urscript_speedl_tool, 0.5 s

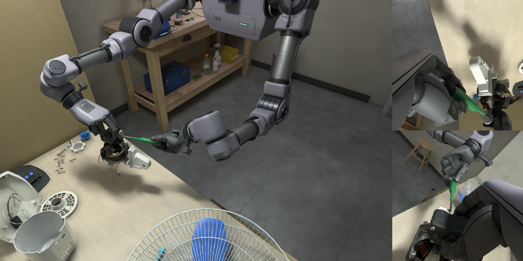R -307 544 632, 17 98 -9, 90 -20 -39, 37, tips 17 15 125, 22 66 126, 5 68 126, -12 43 55, -28 40 51. L -154 555 608, -95 6 30, -14 -95 -27, 3, tips 15 -35 123, 21 -59 126, 5 -49 123, -12 -43 56, -28 -41 50. Base. Camera 797, -3 65 76, 100 4 0

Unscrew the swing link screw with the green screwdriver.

speedl(in_tool([0.000, 0.000, 0.000, 0.00, 0.00, 0.00]), a=5) # right
rq_move(196) # right
set_thumb([-0.002, 0.000, 0.000]) # right
set_index([0.000, 0.000, 0.002]) # right
set_middle([0.000, 0.000, 0.002]) # right
set_ring([0.000, 0.000, 0.000]) # right
set_little([0.000, 0.000, 0.000]) # right
speedl(in_tool([-0.001, 0.002, 0.001, -0.03, -0.07, -1.36]), a=5) # left
rq_move(255) # left
set_thumb([0.003, 0.001, 0.002]) # left
set_index([0.000, 0.002, -0.002]) # left
set_middle([0.000, 0.000, 0.000]) # left
set_ring([0.000, 0.000, 0.000]) # left
set_little([0.000, 0.000, 0.000]) # left
set_base([0.000, 0.000, 0.000])
